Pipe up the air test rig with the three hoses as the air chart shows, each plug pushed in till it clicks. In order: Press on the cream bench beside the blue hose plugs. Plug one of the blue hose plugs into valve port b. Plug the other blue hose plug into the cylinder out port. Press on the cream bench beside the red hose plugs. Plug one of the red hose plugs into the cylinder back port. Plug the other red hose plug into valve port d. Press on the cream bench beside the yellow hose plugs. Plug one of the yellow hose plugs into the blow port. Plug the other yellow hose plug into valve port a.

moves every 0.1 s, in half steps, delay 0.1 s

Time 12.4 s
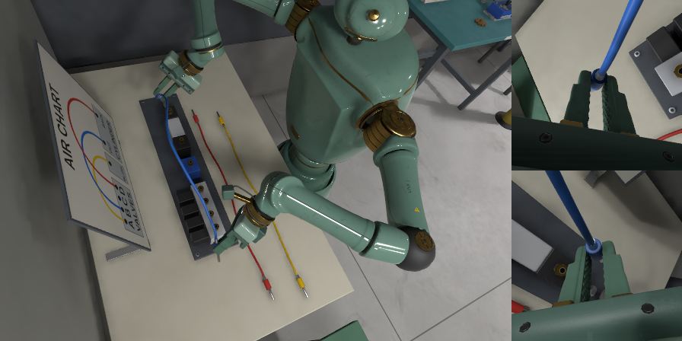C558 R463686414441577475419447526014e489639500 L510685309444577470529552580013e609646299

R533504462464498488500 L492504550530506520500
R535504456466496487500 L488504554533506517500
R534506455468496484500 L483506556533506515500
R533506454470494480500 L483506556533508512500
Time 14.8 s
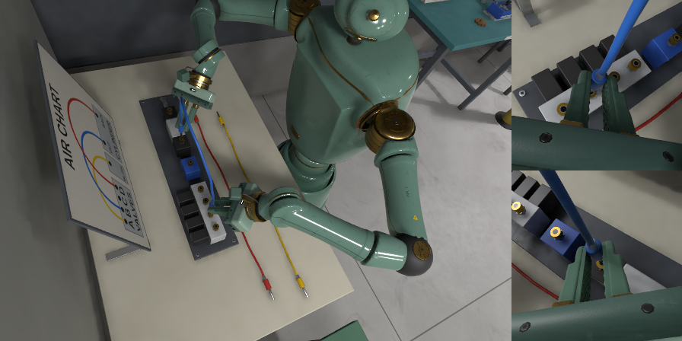C558 R481692392474567431406500535014e490664502 L506692336431568526535500594013e613655299

R501514501 L501512501
R501510501 L501510501
L501508501
R501502501
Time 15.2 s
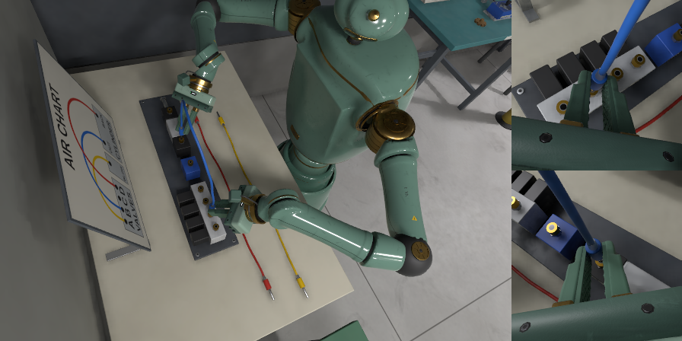C558 R481695392474567431406500535014e490665502 L506694336431568526535500594013e613656299

hold
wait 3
L500496503
hold
L500498503500500500500
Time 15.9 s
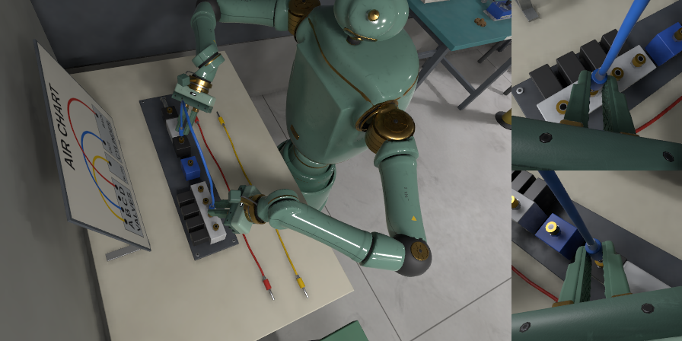C558 R481695392474567431406500535014e490665502 L506694336431568526535500594013e613656299

hold
hold
R501508501 L501506501
R501516501 L501516501
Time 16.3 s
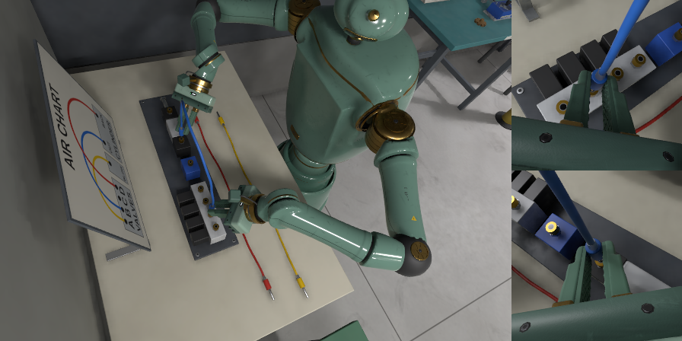C558 R481695392474567431406500535014e490666502 L506694336431568525535500594013e613656299

R501520501 L500522503
R501522501 L500524503
R501526501 L500524503
R501528501 L500528503
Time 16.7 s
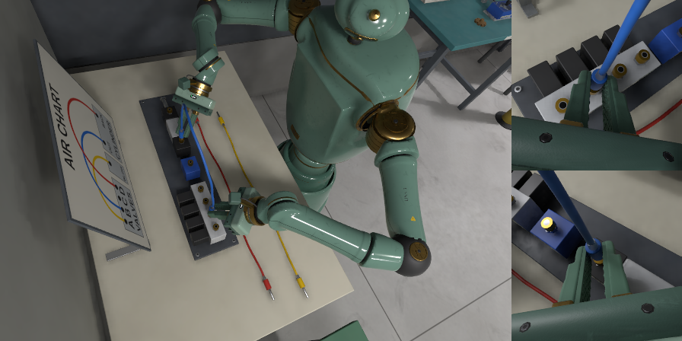C558 R481698392473566430406499535014e491668502 L506697336430567525535501594013e614657299

R500534500 L500536503
R500540500 L500538503
L500530503
R501522501
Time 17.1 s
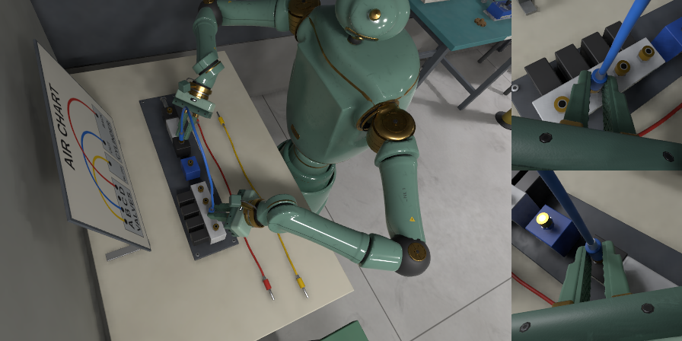C558 R481701392473565429406499535014e492670503 L506700336429566526535501594013e614658299

hold
hold
hold
R501508501 L501510501
R501496501 L501496501
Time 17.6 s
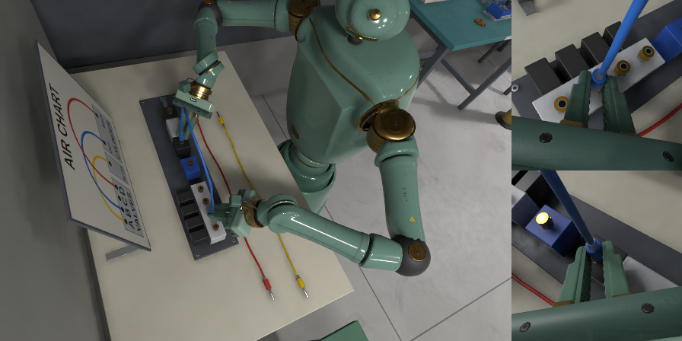C558 R481701392473566430406499535014e492670503 L506700336430566526535501594013e614658299

R501494501 L501494501
L503494503
hold
hold
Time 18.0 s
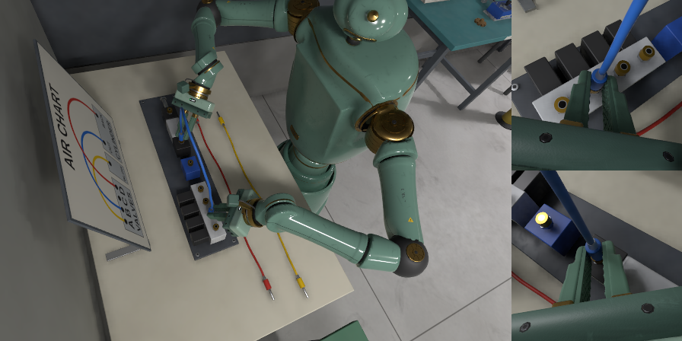C558 R480701392474568431406500535014e491669502 L506699336431568526535500594013e613658299

hold
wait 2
R503496503 L503496503
R503498503499500501515 L503500503500500500515
R503500503499500501508 L503500503500500500508
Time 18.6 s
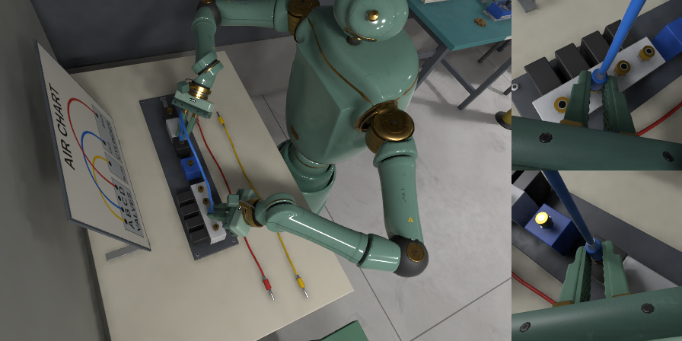C558 R480701392474567431406500535014e491669502 L506699336431568525535500594013e613658299

L503502503
hold
hold
hold
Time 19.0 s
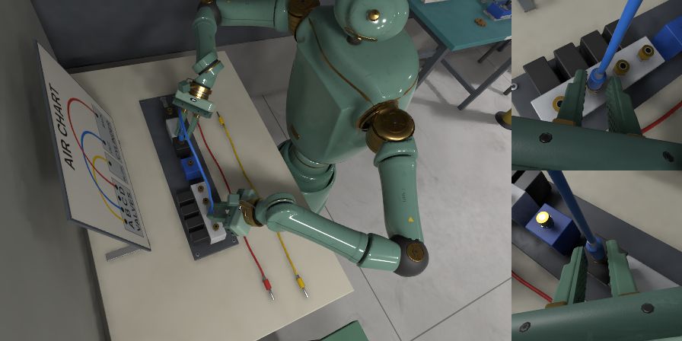C558 R481701392474567431406500535022e491669502 L506700337431568526535500594021e613658299

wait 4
L501500499
hold
hold
hold
R509478522e499480521 L524476492
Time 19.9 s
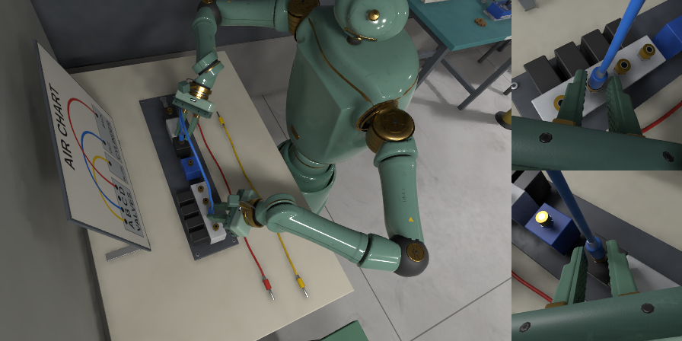C558 R481701392474567431406500535022e491669502 L506700336431568526535500594021e613658299

R518456545 L545454484
R521450550 L549450486
R517460543 L541458489
R508478524 L524476492
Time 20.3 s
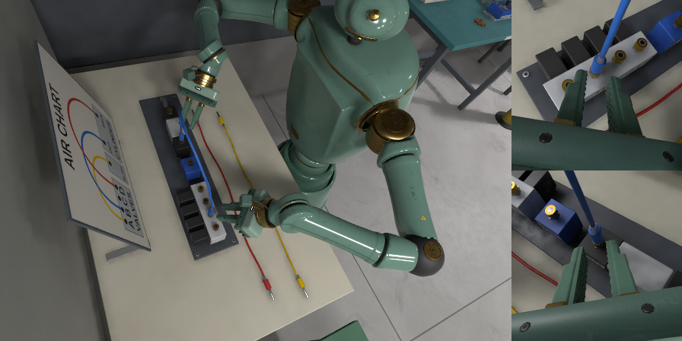C558 R484693400473567431406499535022e492663511 L514692333431568525535500594021e624653299

hold
hold
hold
R501498501
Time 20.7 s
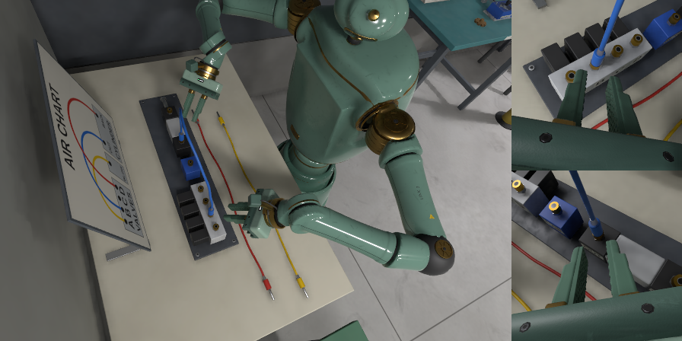C558 R485691402474567431406499535022e492663512 L516690332431568525535500594021e625653299

B495503500
B486508500
B476513500
B468517501
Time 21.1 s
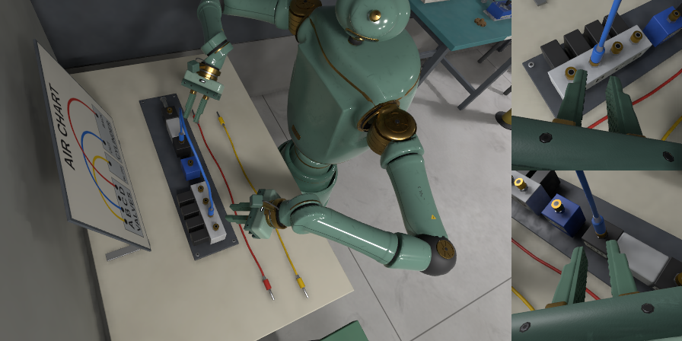C558 R489691402474567431406500535022e499663511 L520690332432568526535500594021e631653299

B461521501
B457524500
B455525500
B455525501
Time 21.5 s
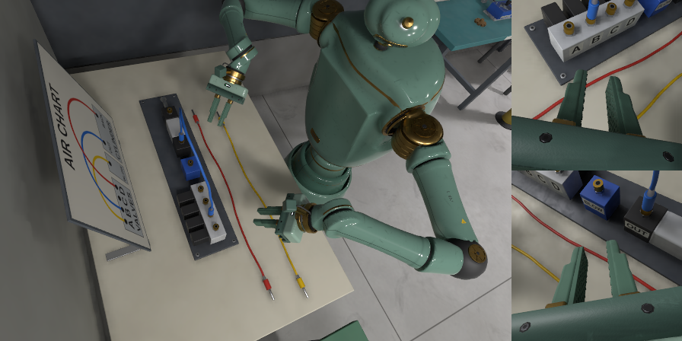C558 R510691400474567431406499535022e520663510 L541690330431568525535500594021e652653297

B456524501
B461521500
B468517500
B475514500
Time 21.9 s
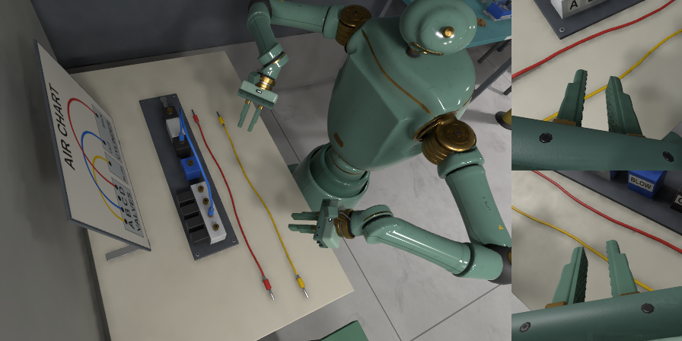C558 R530691398474567431406499535022e539663508 L562690329431568525535500594021e672653296

B485508500
hold
hold
hold
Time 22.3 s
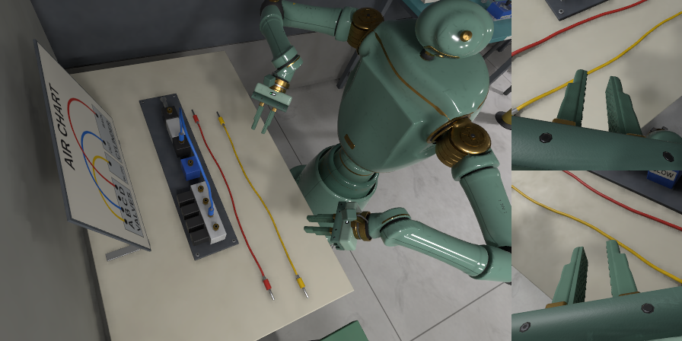C558 R536691398474567431406499535022e544663508 L568690329431568525535500594021e676653296

hold
hold
hold
R489502503507500504507 L493500496492498500508
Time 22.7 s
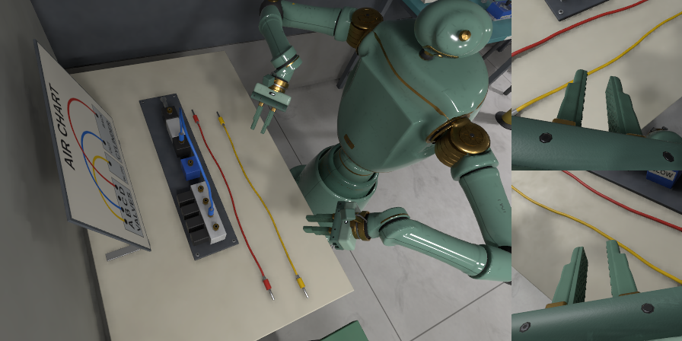C558 R536691398474567431406499535022e544663508 L568690328431568525535500594021e676653296

R477506504514500511500 L487502490482498499500
R469508504520498514500 L481504488474498498500
R465508505526498516500 L478506485469496498500
R462510508529498519500 L477506481466496495500
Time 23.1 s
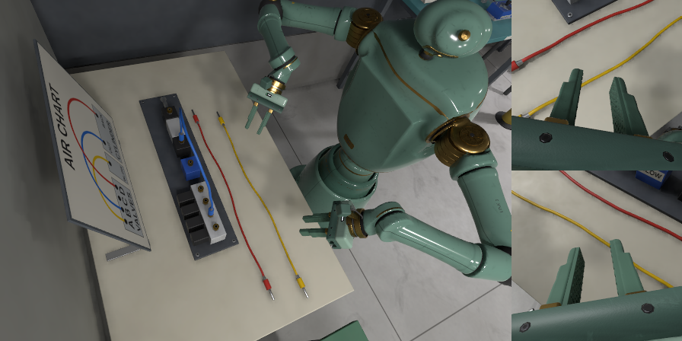C558 R531693399469573439406488533029e541658504 L564691326431571514533514593029e670653295

R461510510529496519500 L477506481464498491500
R459510511530496517500 L474506481464498488500
R461512510533494517500 L474506481463498487500
R462512511533494517500 L477506481464500486500
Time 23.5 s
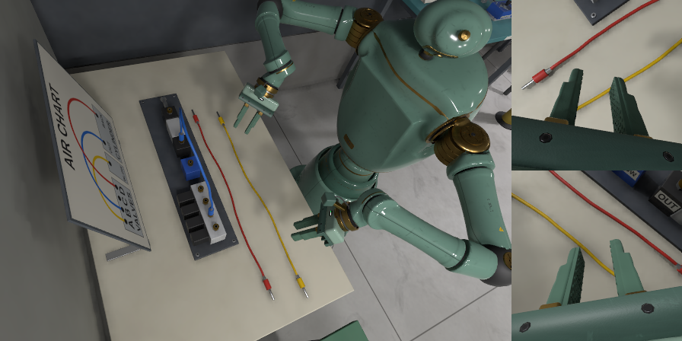C558 R522696401460580455408468525029e539652497 L559692322436576493533537587029e659653295

R462510511532494516500 L480506481467502483500
R464508512532494513500 L481508482468502478500
R465508514533492512500 L480508481470502477500e438474513
R466508512533490512500 L481506482471502475500
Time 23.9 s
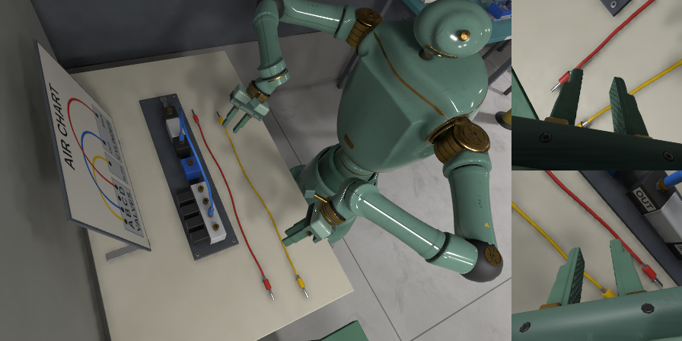C558 R513698403453584474412454510029e538645489 L553694318446580473541552575029e646649298

R466508512533492512500 L481506482471504475500
R468510514533492509500 L481508482474506473500
R469510515534490505500 L483508484478506471500
R472508515535490503500 L484508485478504471500
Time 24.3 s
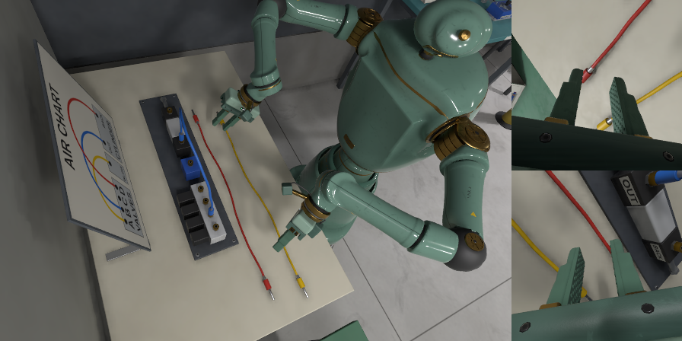C558 R505701406449585492415448490029e539640481 L549696313461582458555558561029e633644303

R472506515535492503500 L485508483479504470500e442468533
R474506514534492502500 L485508483482506469500e444464536
R475508515535492498500 L485506483483506468500
R478508515535494495500 L488508483488506466500
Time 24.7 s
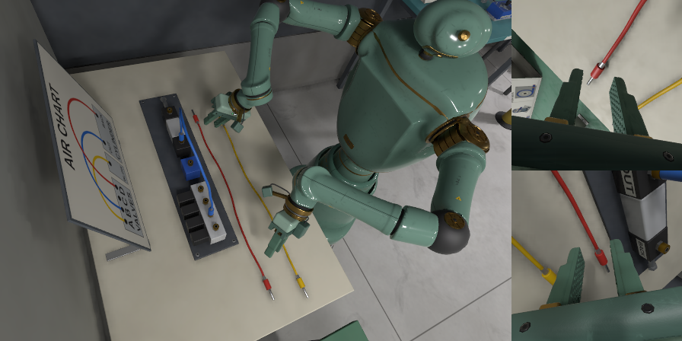C558 R499703410448585511417453471029e540637472 L545699310478582447570552550029e621638310

R479508516534494493500 L491510483489504465500
R482508516534494490500 L491512483489504465500
R483508515534496488500 L492512485492504465500
R486508515532496486500 L497512486496504463500
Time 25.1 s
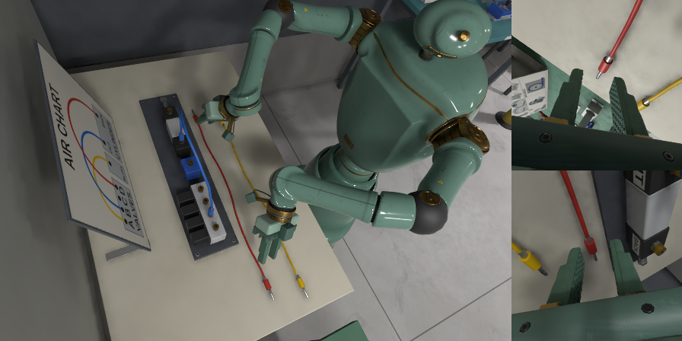C558 R494705413453582531416469456029e542637460 L543702306498580440583535543029e610638320

R489508514531498485500 L500514486499502463500
R492508514529498484500 L504514487500502465500
R495506511525498485500 L505512489503502470500
R497504509519500488500 L507512493504500476500
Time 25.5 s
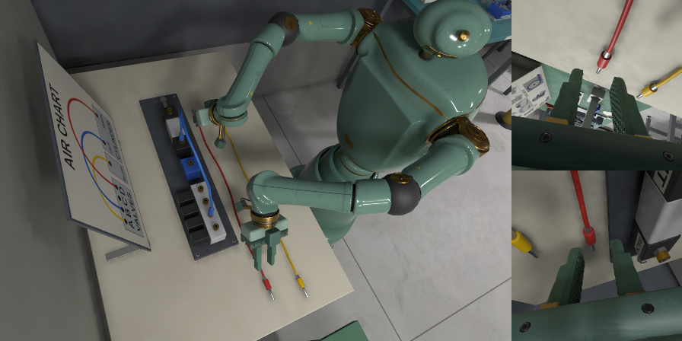C558 R492707416462579549414490450029e547641448 L543705302519577439591510541029e601642331

R500502506514500491500 L506508497502500483500
R500500503507500496500
L501498499
L501498499500500500500
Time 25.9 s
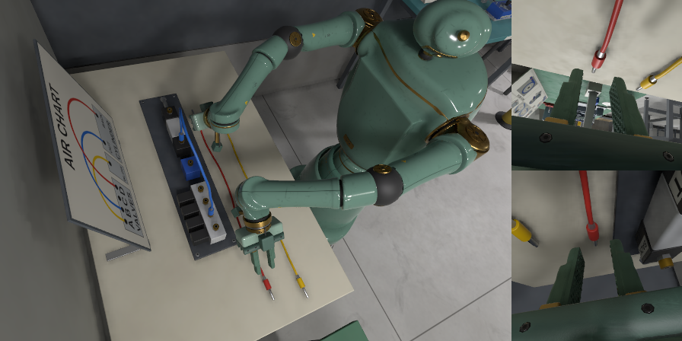C558 R491708417467576556414500449029e549644444 L543707302527576440591500541029e599645335

R501498501
hold
R500500503 L503500500
R495510514 L508510488500502500500
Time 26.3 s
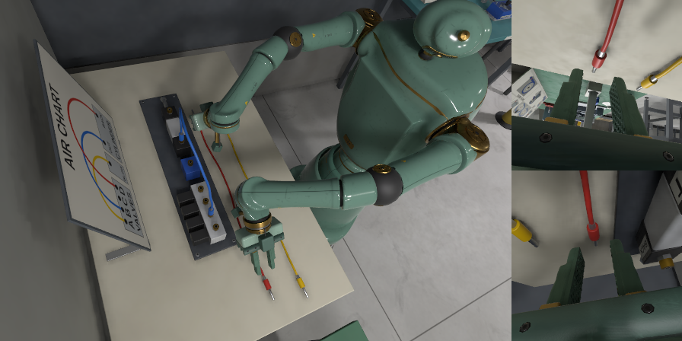C558 R491708417467576556414500449029e549644444 L543707301527576441591500541029e599645335

R488522527503500500500 L515524475
R484530534 L519534468500502500500
R484534534 L519538468500502500500
R491532524 L514534480500502500500
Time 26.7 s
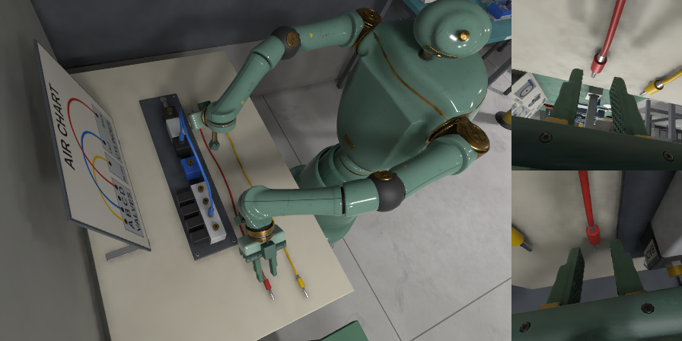C558 R489713423467576557414501449029e546647448 L546713296526576440592500540029e601648330

R498526511 L507528493
R499514504 L503514497
hold
hold
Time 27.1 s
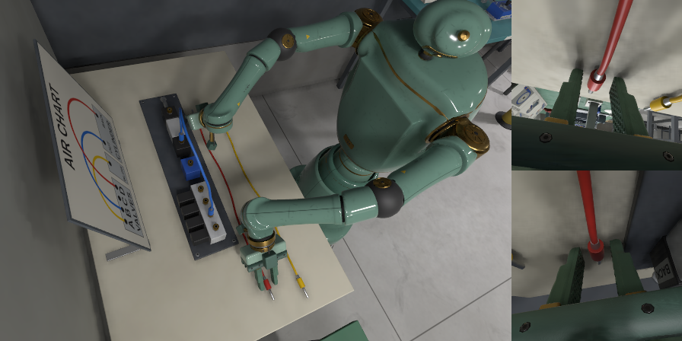C558 R488718426467576557414500449029e546650449 L547718294526576440592500539030e601651330

R503498500500500500471 L500500500500500500470
hold
R500500500
hold
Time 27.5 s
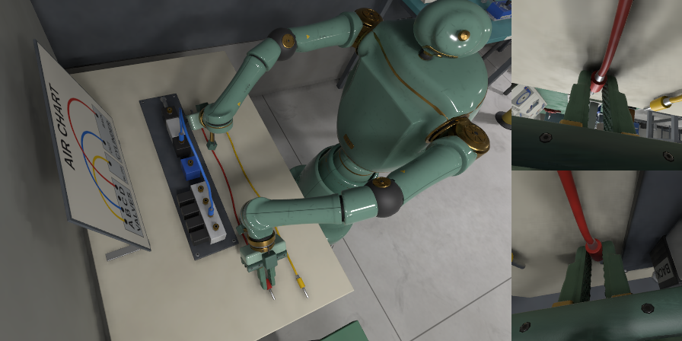C558 R488718426467576557414500449014e546650449 L547718294526576440592499539014e601651330

hold
hold
R500482503493506507500 L500482503499492510500
R500464506485514513500 L497466509498484520500e515476478
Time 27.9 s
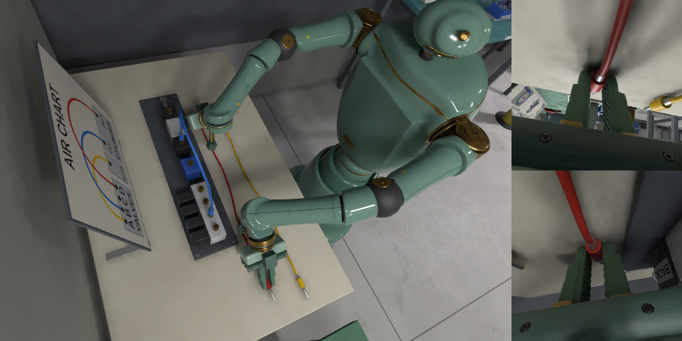C558 R487717426466576556413498451014e545648450 L547717294525576440591502541013e602650329

R499456510481520515500 L495458514496480524500e515476481
R498460514479524516500 L493458519497478527500
R492462517478524518500 L488460524497478527500
R489462520478522518500 L485462530497478530500
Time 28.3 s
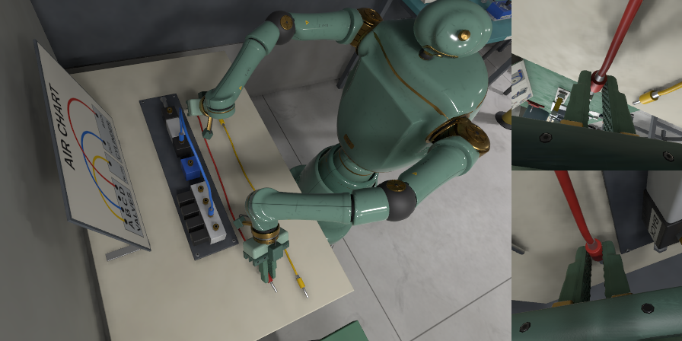C558 R486708428465580549408479468014e542640460 L545707298519579442581521555013e605644325

R489462523478520520500 L481462535497478530500
R488462524477520522500 L479462537497480530500
R484464526475518521500 L476464540495482531500
R481466526475516521500 L474464542495484534500
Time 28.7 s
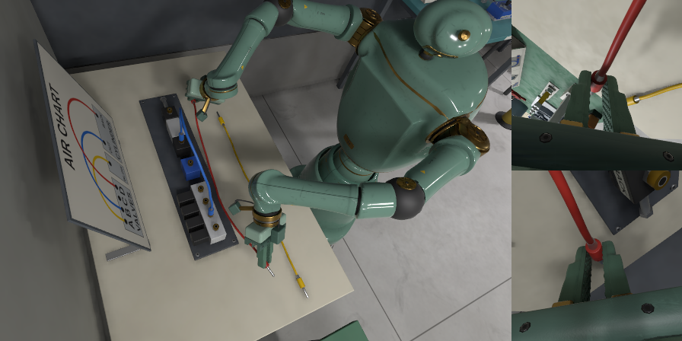C558 R483700434459582541409461487014e540634472 L540700306509581442564540566013e606639325

R480466525474514522500 L470466543497486535500
R480468525472512521500 L469468545498488534500e500480506
R478470523472510521500 L466470545500490535500e502482504
R477472522470508521500 L463472545501492537500e501490501
